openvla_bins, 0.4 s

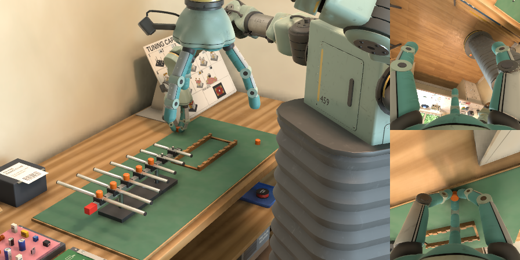R -56 -10 2209, -1 91 41, 99 -5 13, 12, tips 0 -14 146, 12 6 146, -11 7 147. L 13 -51 1043, -1 92 40, -38 -37 85, 142, tips 0 82 147, 71 -41 147, -71 -41 147. Base. Camera 906, 1 -92 -40

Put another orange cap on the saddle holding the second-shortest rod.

124 115 70 127 133 130 0 128 128 128 128 129 128 127 128 128 128 128 128 128 128 128 255 128 128 128 128 128 128 128 128 128 128 128 128
